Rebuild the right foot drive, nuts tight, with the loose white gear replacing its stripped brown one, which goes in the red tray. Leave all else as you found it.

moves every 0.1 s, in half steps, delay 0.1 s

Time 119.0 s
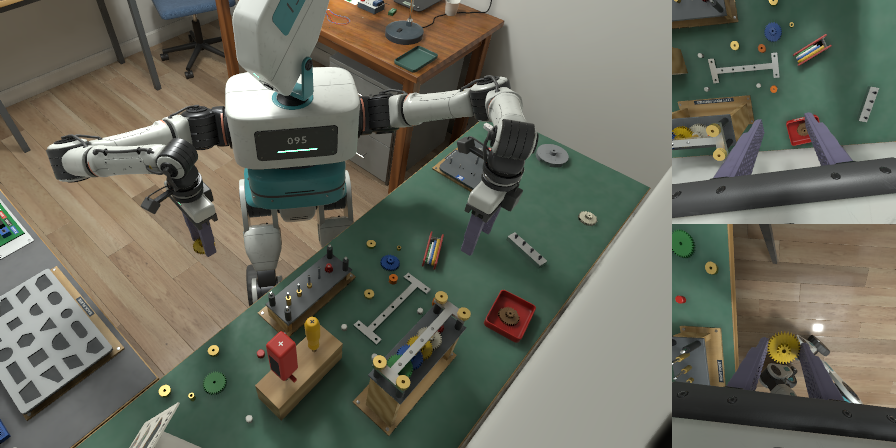C549 R425722430500600500436500576050e358677456 L575694411500600500566500575064e589654479

R498500502 B501500431
B501500426
B501500423
B501500422
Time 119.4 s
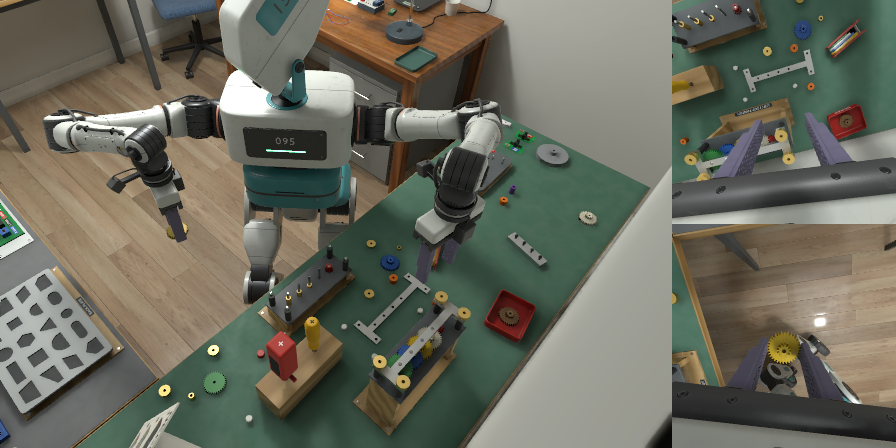C549 R407722442500600500453500588050e347677481 L549694392500600500580500560064e577654456

L500500500 B501500422
B501500423
B501500426
B501500431
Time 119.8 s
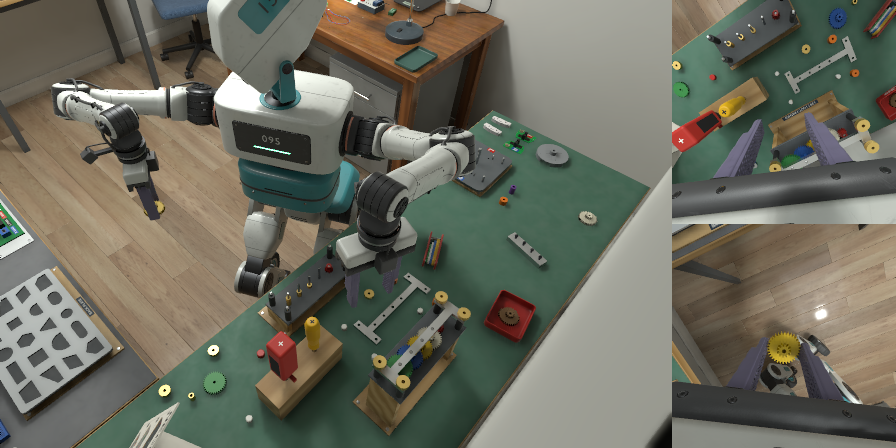C549 R390722460500600500475500597050e340677512 L516694378500600500592500540064e558654433

B501500438
B501500446
B500500454
R500500498 B500500464
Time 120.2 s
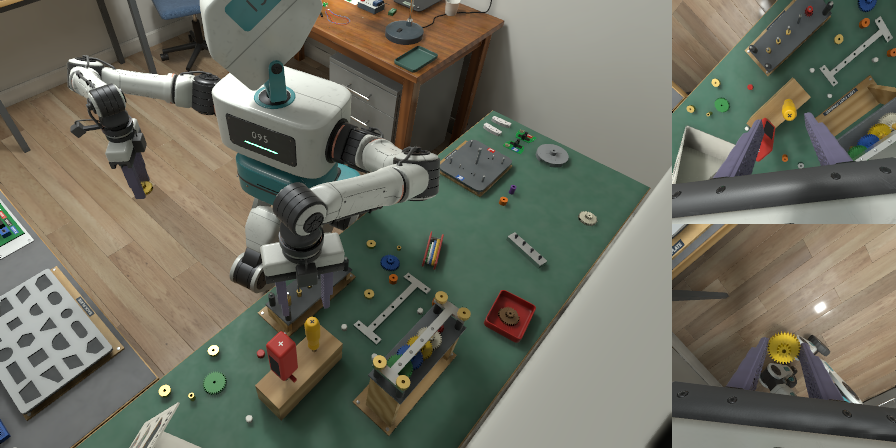C549 R379722477500600499494501600050e340677537 L487694372500600500598500521064e539654419

L502500500 B500500475
B501500486
R502500498 L504500499 B498500497
B489499509
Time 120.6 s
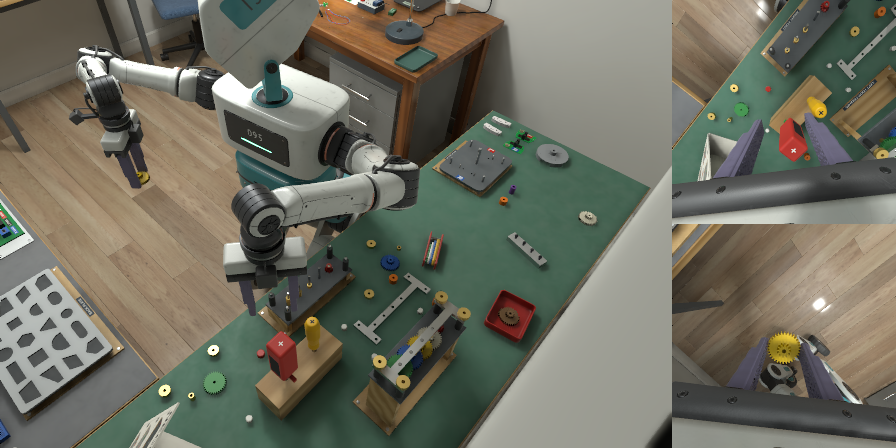C549 R375722485500600500502500600050e342677548 L475694371500600500599500513064e530654414

B476499522
L504498503 B463499535
B452498545
R502498500 B444497552
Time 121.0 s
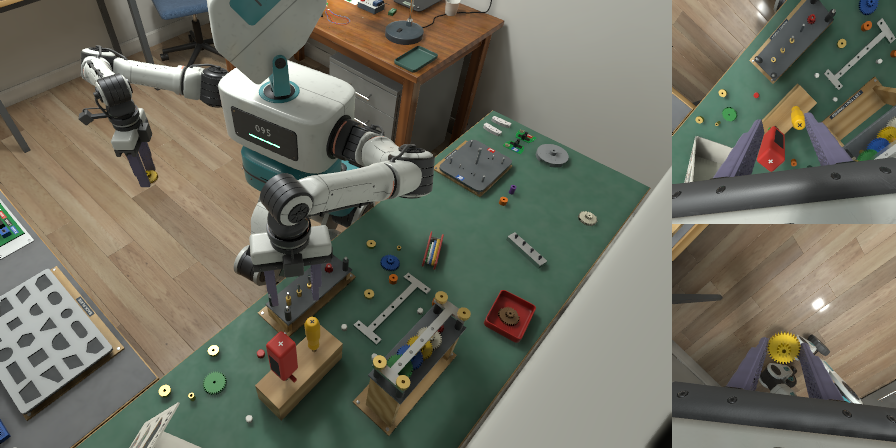C549 R382722487500600500496500600050e345677548 L489694379500600500598500519064e542654425

B439497556
L500498502 B439497557
B442497554
B448498548
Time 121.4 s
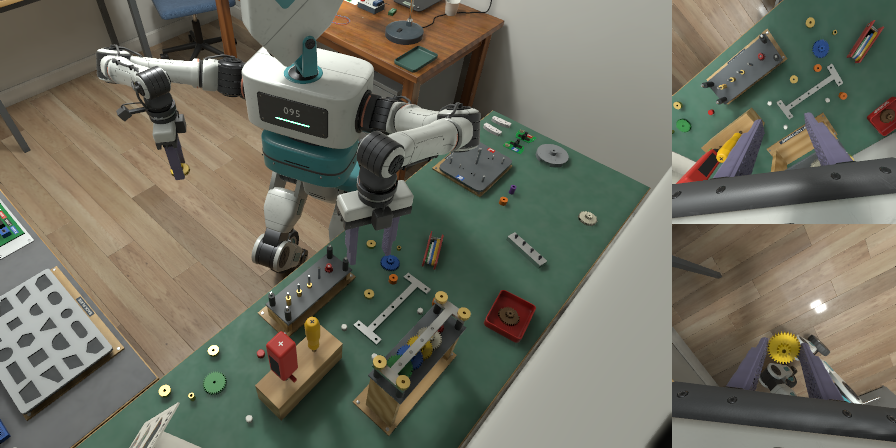C549 R403721494500600500480500598050e356677548 L525694406500600500594500535064e570654460

B457498540
B470499529
B484500516
R498502498 L495502495
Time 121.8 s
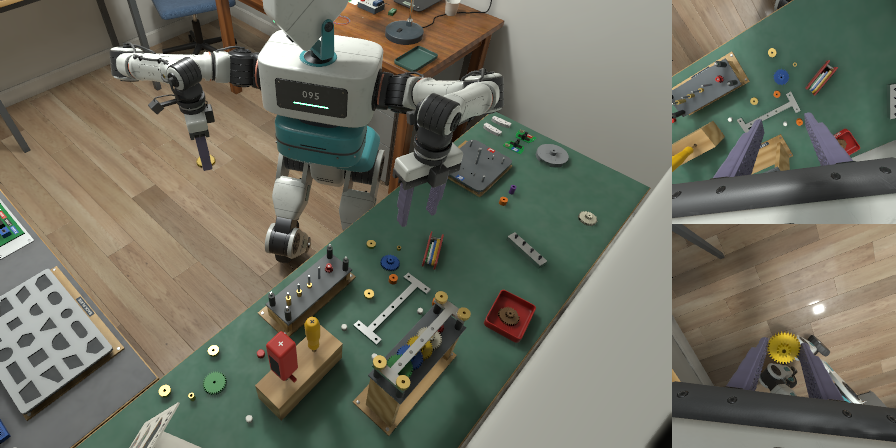C549 R417721503500600499468500595050e363677550 L549694431500600499589501546064e587654489

hold
hold
hold
hold
